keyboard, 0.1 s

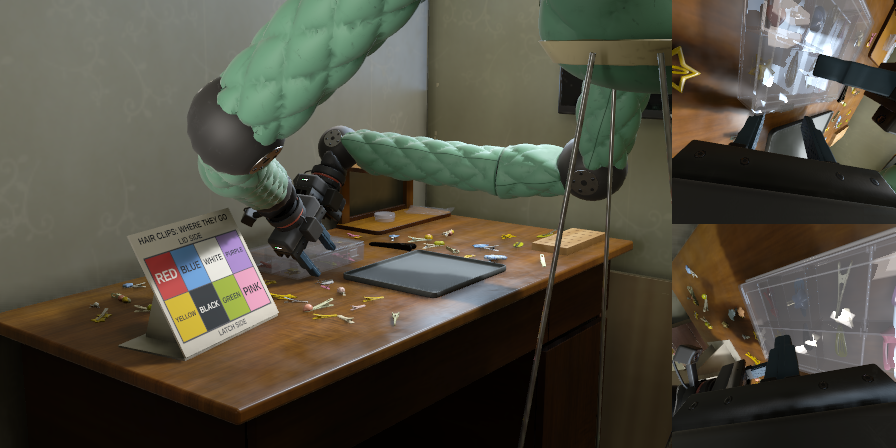R -69 397 1736, -37 82 -44, 52 57 63, 0. L -30 412 1670, 44 73 52, 47 -68 56, 50. Base. Camera 450, 0 20 98, 100 0 0

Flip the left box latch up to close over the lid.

L> r1
